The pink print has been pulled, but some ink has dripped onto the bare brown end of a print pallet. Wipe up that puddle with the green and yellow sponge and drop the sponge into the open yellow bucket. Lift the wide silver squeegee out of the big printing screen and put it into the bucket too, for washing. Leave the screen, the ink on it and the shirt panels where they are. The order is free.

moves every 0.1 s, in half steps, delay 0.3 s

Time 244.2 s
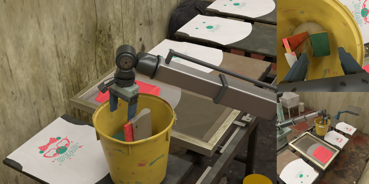C532 R473709546486599500425490565072e503662547

R491460490
R487442484
R482424479
R479416477
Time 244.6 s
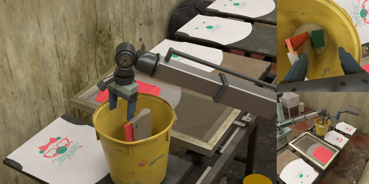C532 R472704545486599500425490565072e502658546

R480420480
R485430482
R490452488
R493468491499500502500
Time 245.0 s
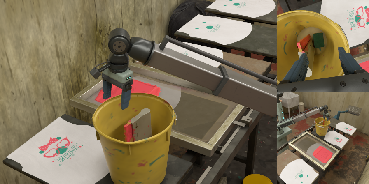C532 R468688541486599500425490565072e498643542

R495486496
hold
R500500500
hold
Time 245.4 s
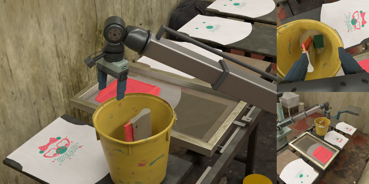C532 R466680539486599500425489565072e496637540

hold
hold
hold
hold
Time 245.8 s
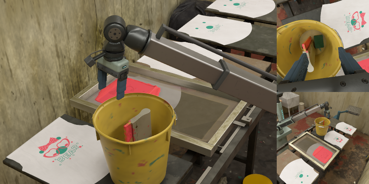C532 R466680539486599499425489565072e496636540

hold
hold
hold
hold
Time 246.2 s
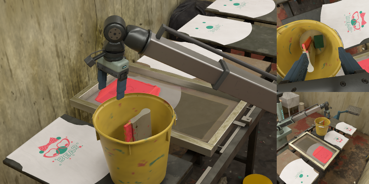C532 R466680539486599499425489565072e496636540

hold
hold
hold
hold
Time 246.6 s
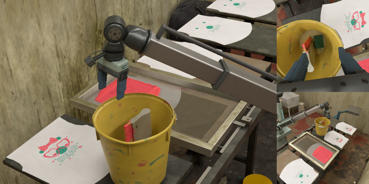C532 R466680539486599499425489565072e496636540

hold
hold
hold
hold
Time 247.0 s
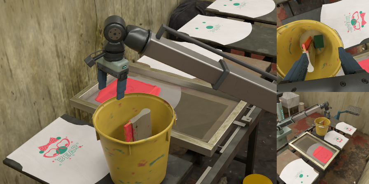C532 R466680539486599499425489565072e496636540

done
